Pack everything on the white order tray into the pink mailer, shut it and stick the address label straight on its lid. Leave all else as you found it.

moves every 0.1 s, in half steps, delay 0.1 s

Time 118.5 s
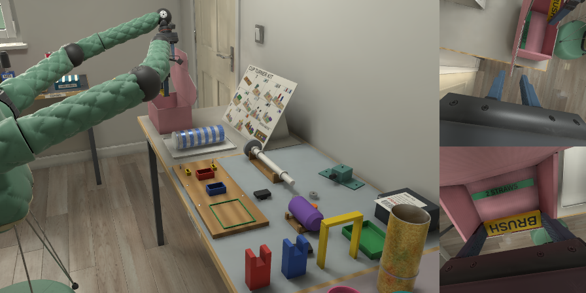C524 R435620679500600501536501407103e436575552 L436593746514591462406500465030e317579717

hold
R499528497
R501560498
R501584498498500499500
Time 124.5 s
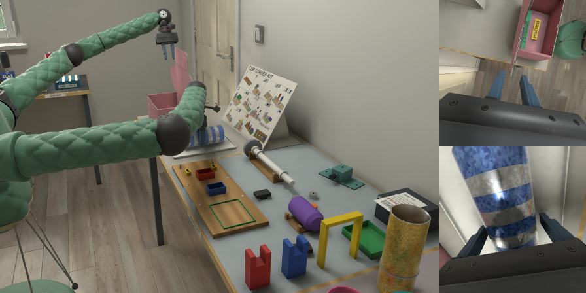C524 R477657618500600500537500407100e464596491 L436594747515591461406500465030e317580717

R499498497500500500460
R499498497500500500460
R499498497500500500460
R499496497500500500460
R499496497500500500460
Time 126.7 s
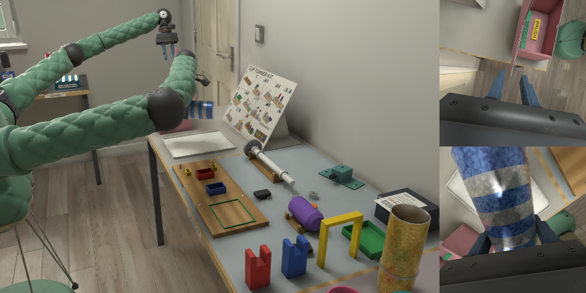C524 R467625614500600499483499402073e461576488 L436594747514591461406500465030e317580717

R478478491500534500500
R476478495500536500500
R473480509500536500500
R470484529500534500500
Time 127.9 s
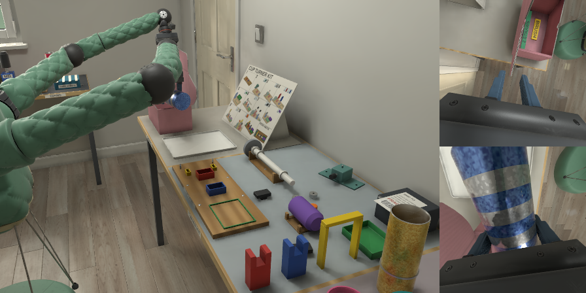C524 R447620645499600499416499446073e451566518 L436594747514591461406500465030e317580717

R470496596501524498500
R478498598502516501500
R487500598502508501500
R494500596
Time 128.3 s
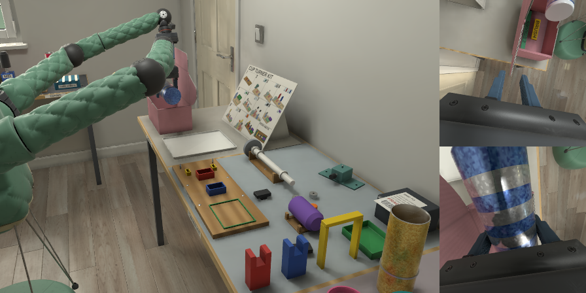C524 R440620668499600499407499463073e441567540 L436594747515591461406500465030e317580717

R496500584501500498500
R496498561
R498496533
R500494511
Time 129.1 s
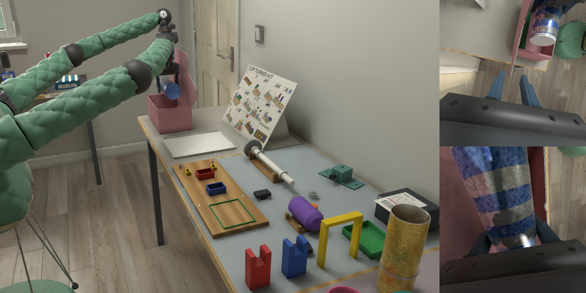C524 R439621688500600500407499464073e427572561 L436593746514591462406500465030e317580717

R498496499
hold
hold
hold
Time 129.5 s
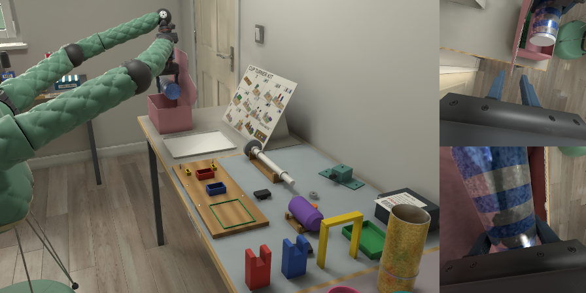C524 R438621689500600499407499464073e427572561 L436594747515591461406500465030e317580717

R500522496
R500552496
R499576497
R499580497503502499500
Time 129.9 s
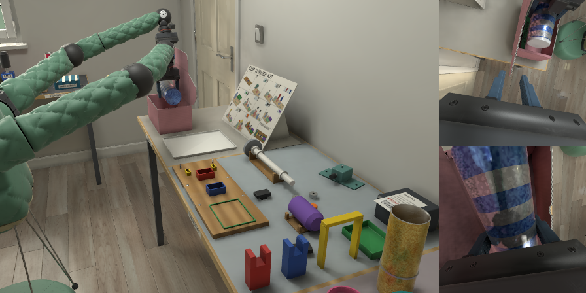C524 R439627688500600499407500464073e428575561 L436593746515591462406500465030e317580717

R500582496
R500576496e497548518
R499558497e491542522
R499542497
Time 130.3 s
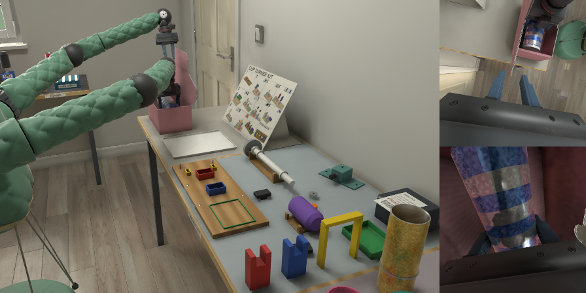C524 R439648688500600500406500465073e431583560 L436594747514591462406500465030e317580717

R500534496
R500528496500500500512
R499514497
hold
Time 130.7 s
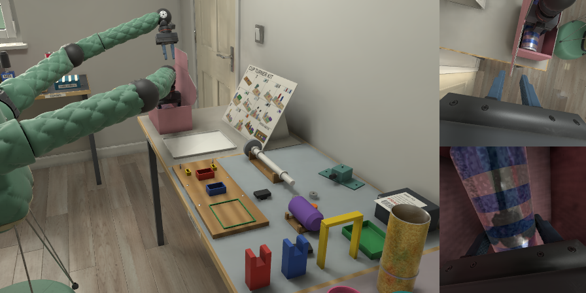C524 R439656688500600500406500465085e432588561 L436594747515591462406500465030e317580717

hold
hold
hold
hold
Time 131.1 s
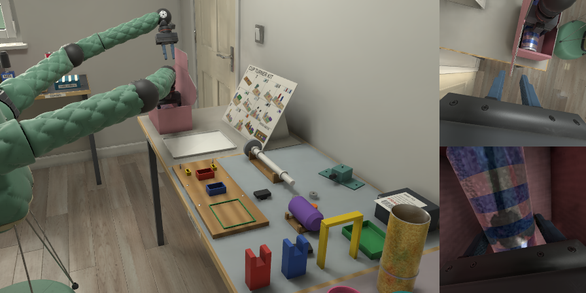C524 R439656688500600500406500465085e432588561 L436594747515591461406500465030e317580717

R499464497
R498428495
R494406493
R490398492
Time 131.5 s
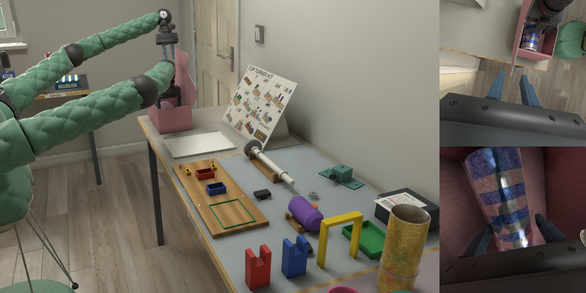C524 R439646688500600500406500465085e432584560 L436594747514591461406500465030e317580717

R486392492
R486396486
R492400469502500501500
R500410449506500502500
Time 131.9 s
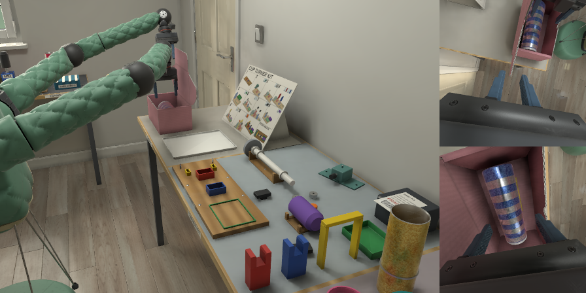C524 R436624686500600501406500465085e430573559 L436594747515591461406500465030e317580717

R509428426507500503500
R514444413507500503500
R518450408509500504500
R518454408509500505500
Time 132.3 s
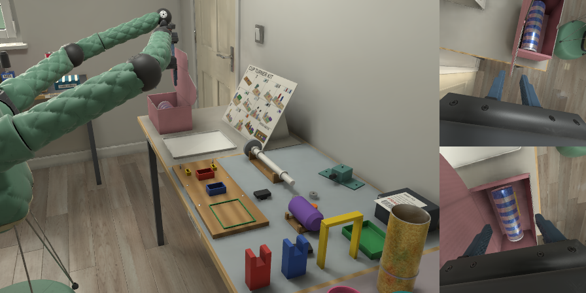C524 R439609670499600507406501465085e438564542 L436593746514591462406500465030e317579717

R518454408509500505500e538494416
R520454409509498505500e534494410
R529454413511498504500
R544458423511500504460
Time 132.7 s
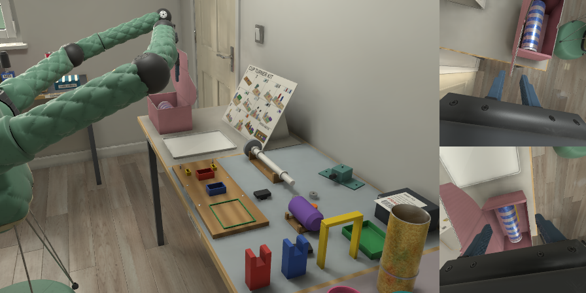C524 R444600651495599514407501464085e448560519 L436594747515591461406500465030e317580717

R569466447512500507460
R586478477512500507460
R594488499511500504473
R590494511511500504500
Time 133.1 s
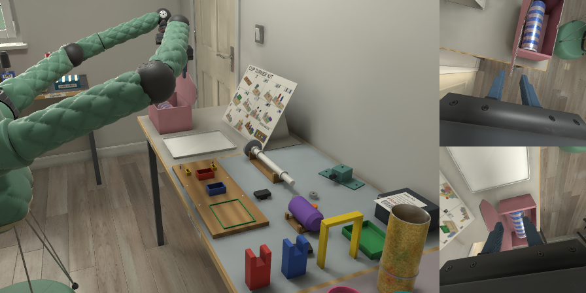C524 R460593642491597523407500464031e454563505 L436594746514591462406500465030e317580717

R573496511509500504500
R552496505506500500500
R525494501504500500500
R507494498
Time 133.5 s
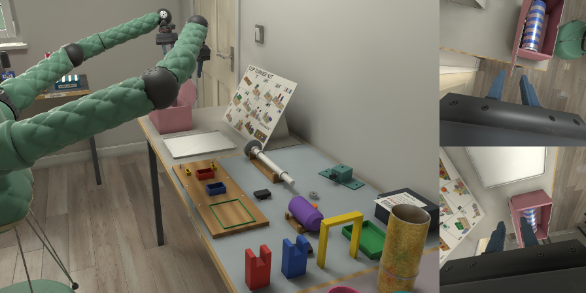C524 R474593644489595529407500464030e455567506 L436594747514591461406500465030e317580717

hold
hold
R495516502 L502514490502500501500
R493534506 L505532482
R492542510500502500500 L504542478e506518502
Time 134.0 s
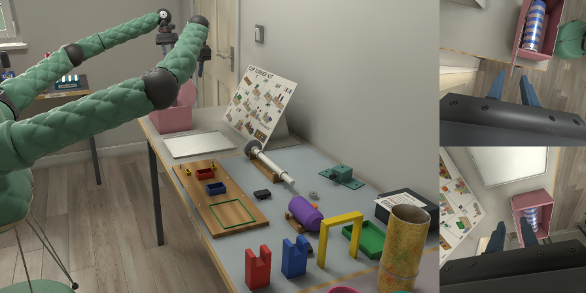C524 R474594645489595529407500464030e455568507 L436595746514591462406500465030e317580717

R494540511 L504540478
R493536508 L503534480
R494528504 L504528484
R496514500 L502512490
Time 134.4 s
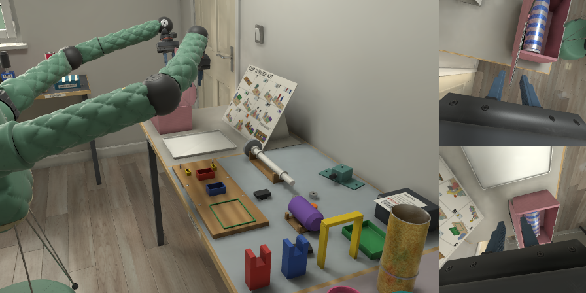C524 R473604648489595529406500465030e456573508 L438605742514592462406500465030e314584719

L498500493
hold
R499496497498500499493 L499496497500500500493
R499498497 L499496497
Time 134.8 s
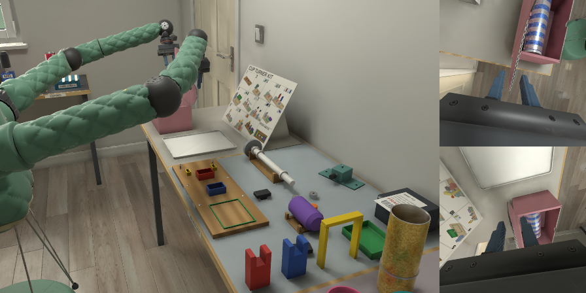C524 R473606648489595529406500465030e456574508 L438607741514592462406500465030e313585719

R499498497500500500500 L499496497
R499498497502500501493 L499496497500500500493
hold
R497496497500500500494 L497494497500500500493
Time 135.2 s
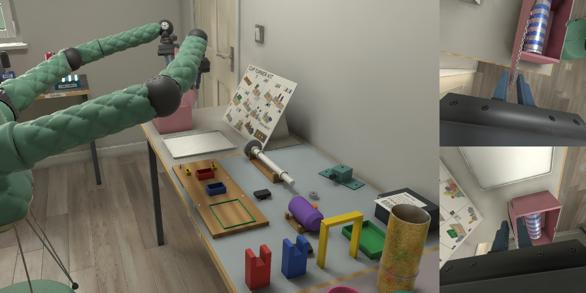C524 R473606648489595529406500465016e456574508 L438607741514591462406500465017e314585719

hold
R499496497500500500497 L499496497500500500497
hold
R499498497500500500497 L499496497502500501497
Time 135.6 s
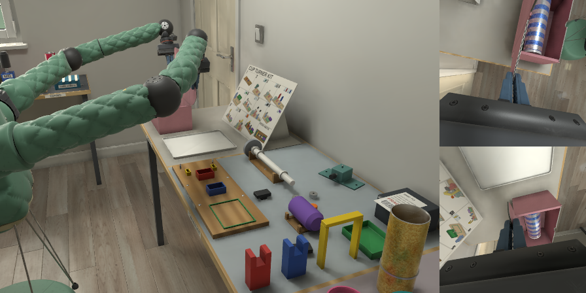C524 R473606648489595529406500465004e456574508 L438607741514591462406500465004e314585719

hold
hold
R497496497 L497496497
R493496495500508500500 L493496495500492500500
R488496493500516500504 L488496491500484500504
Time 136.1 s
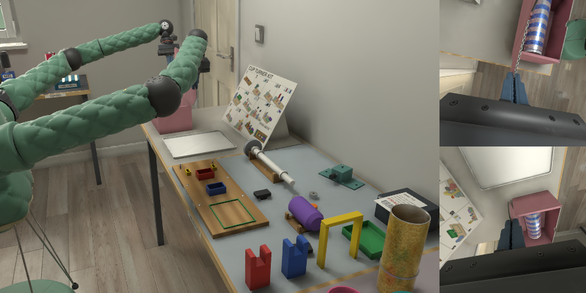C524 R473606648489595529406500465002e456574508 L438607741514591462406500465002e314585719

R481496493500524500500e496490505 L481496488500476500500
R477496493500532500500 L478496485500468500500e470502506
R472496494500536500500 L477496483500464500500e466502506
R472496496500538500500 L477496481500464500500
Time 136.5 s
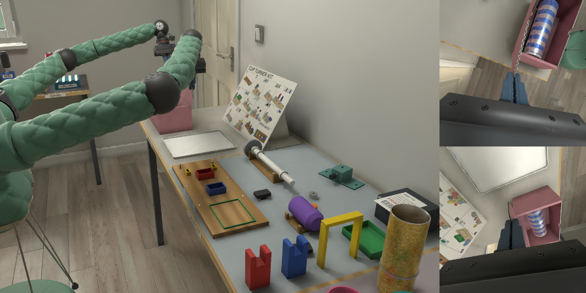C524 R469606647495595530402500482002e456570505 L435607739521591465414500448002e305586720

R473496498500538500500 L478496479502464501500
R472496500500536500500 L479496477500462500500
R471496502500538500500 L479496475500462500500
R473496503500538500500 L481496476499464502500
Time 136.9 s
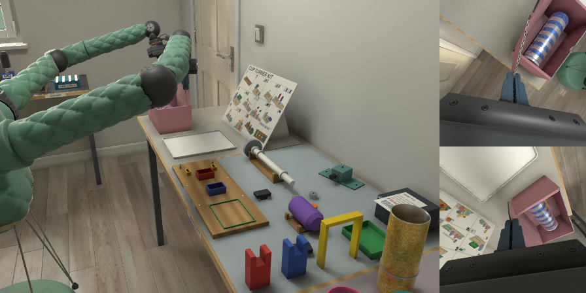C524 R464606647504595531401500511002e455564503 L430607736530591473433501426002e294588722

R474496505499538502500 L484496475499464502500
R474496507499538502500 L485496473500462500500
R473496509500538500500 L487496472500464500500
R475496510500538500500 L488496470500464500500e487498499
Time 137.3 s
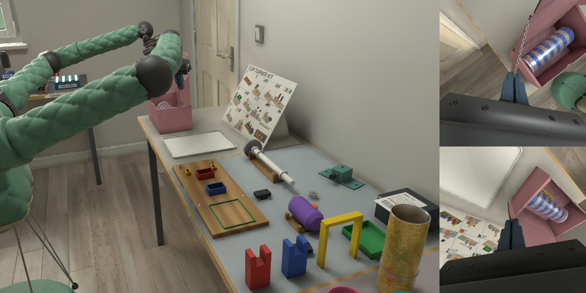C524 R458606648512595529408500539002e452558505 L427607731537591483457500410002e286590722

R476496512500536500500 L490496470500464500500e492494499
R478496513500536500500 L492496469500464500500
R479496516500538500500 L495496468500462500500
R481496516500538500500e474482552 L497496469500462500500
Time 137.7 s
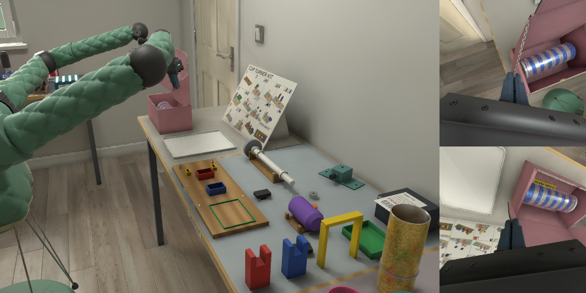C524 R453606651520595524423500564002e447552511 L425607725540591494484501401002e281589722

R480496518500536500500 L499496470500464500500
R482498519500538500500 L499496468500464500500
R482500519501536498500 L499498470501466498500
R480502518502536494500 L499502470502466494500
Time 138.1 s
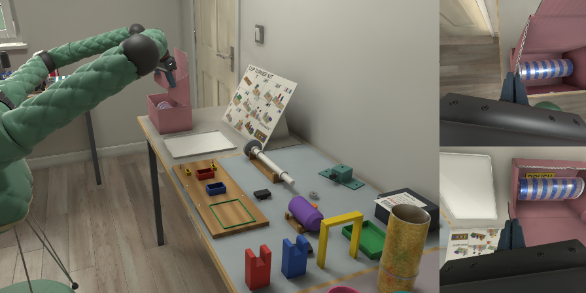C524 R449606656526595517444500583002e441546519 L425607719540591506513501401002e281589722

R479506516506532489500 L497506469502468488500
R477512510509528482500 L492512469503472482500
R473518503511518476500 L483518477507482475500
R472522496513510471500 L479524483509492471500
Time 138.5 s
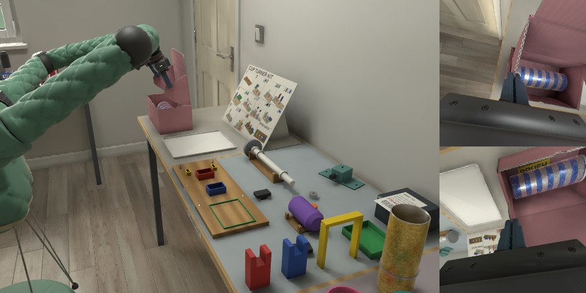C524 R445608659538592513467500595002e435541526 L424609713546587519538500407002e278591722

R473528492513504466500 L478530485510496468500
R476532491513500466500 L476534489513498466500
R479532492513500466500 L480534490512502468500
R482536491513500466500e468486539 L482538491513502466500
